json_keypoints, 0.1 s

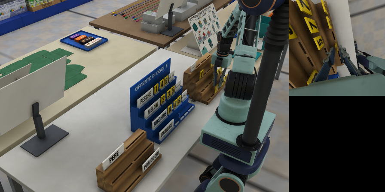R 260 -420 82, 0 1 -100, -100 1 0, 19. Base. Camera -241 1077 1049, 46 -68 -57, -83 -56 1
{"arm": {"points": [260.6, -420.7, 202.3, 279.9, -420.3, 82.3, 240.9, -419.8, 82.4]}, "base": [0.0, 0.0, 0.000]}

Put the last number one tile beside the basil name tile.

{"arm": {"points": [261.8, -418.9, 186.3, 280.7, -419.7, 66.2, 241.7, -419.3, 66.4]}, "base": [-0.1, 0.0, 0.000]}
